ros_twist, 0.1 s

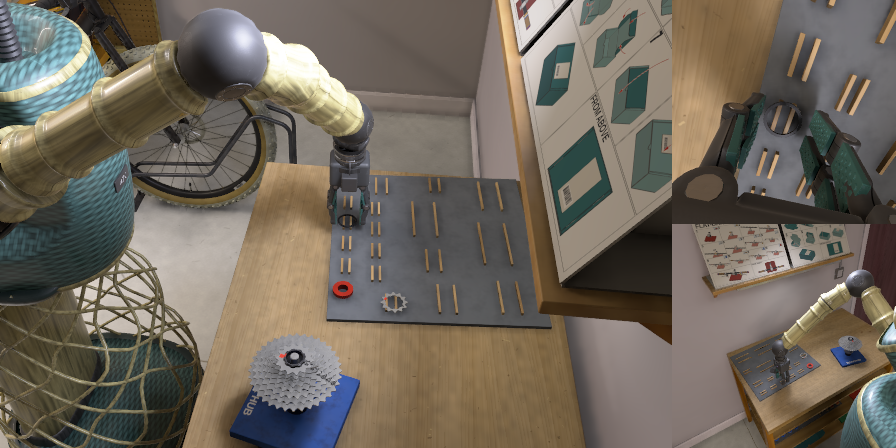R 631 134 45, 0 0 -100, 99 13 0, 49. Camera 766 -997 1044, -10 73 -67, 99 15 1

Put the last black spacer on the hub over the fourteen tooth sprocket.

twist: {linear: {x: -0.004, y: -0.002, z: -0.016}, angular: {x: 0.00, y: 0.00, z: 0.00}}
gripper: {position: 0.049}
